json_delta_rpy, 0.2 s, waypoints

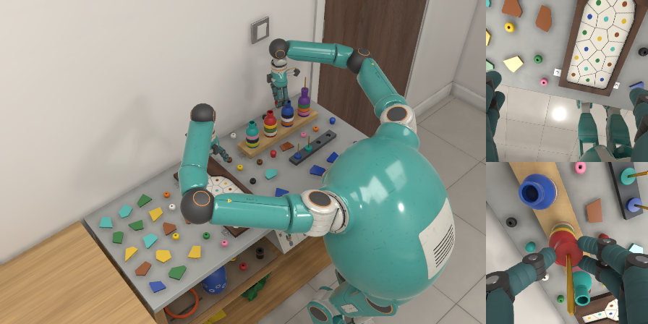R 564 -235 195, -1 1 -100, -87 49 1, 21, tips 0 -19 145, 12 18 146, -12 19 147. L 476 240 252, 0 0 -100, 0 -100 0, 126, tips 0 75 145, 12 -74 147, -12 -74 147. Base. Camera -371 991 1434, 48 -51 -71, -76 -65 -4

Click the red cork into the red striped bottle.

{"right": {"position": {"x": 24.0, "y": 17.5, "z": 14.9}, "rotation": {"roll": -0.1, "pitch": -0.4, "yaw": -0.1}, "grip": 0.05, "thumb": {"thumb_x": 0.0, "thumb_y": 11.8, "thumb_z": -4.0}, "index": {"index_x": 0.0, "index_y": -9.5, "index_z": -2.5}, "middle": {"middle_x": 0.0, "middle_y": -10.5, "middle_z": -3.0}}, "left": {"position": {"x": -0.1, "y": -0.1, "z": 0.2}, "rotation": {"roll": -0.1, "pitch": 0.0, "yaw": 0.0}}, "base": {"forward": -0.1, "left": 0.0, "turn_left": 0.0}}
